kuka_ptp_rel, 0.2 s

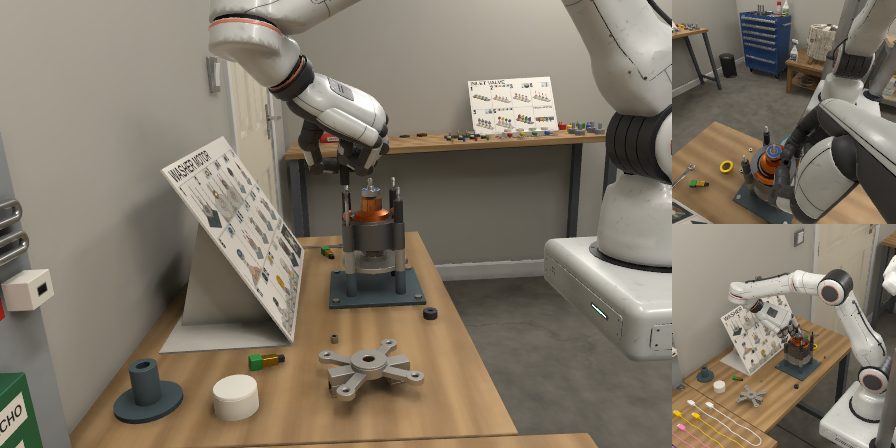R joints -9 26 88 -74 135 143, 523 -70 1018, 7 -50 -87, -99 -12 -1, 2, tips 25 49 154, 26 80 157, 9 64 89, -14 60 80, -31 59 72. Torso joints 470. Base. Camera 528 767 1165, 2 -96 -27, -100 0 -6

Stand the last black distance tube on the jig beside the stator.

PTP_REL {A1 0.01, A2 0.30, A3 0.22, A4 0.64, A5 -0.86, A6 0.80}
GRIP(0.0)
